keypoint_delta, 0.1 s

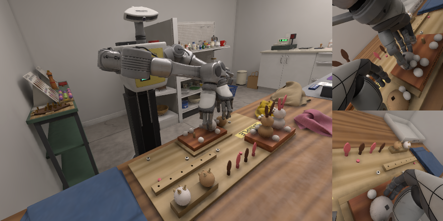R 173 358 652, 8 98 18, -45 19 -87, 55, tips 12 13 134, 26 85 135, 7 84 136, -11 46 60. L 254 357 736, 0 100 0, -13 0 99, 67, tips 12 -9 134, 26 -93 135, 6 -92 135, -11 -43 72. Base. Camera 441, -4 39 92, 100 9 0

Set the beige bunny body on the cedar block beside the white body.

R495480494503497510498502493t500497500i500506500m500507500r500499506 L500499500501501496499501505t500500500i500500500m500500500r500499500 B500500500
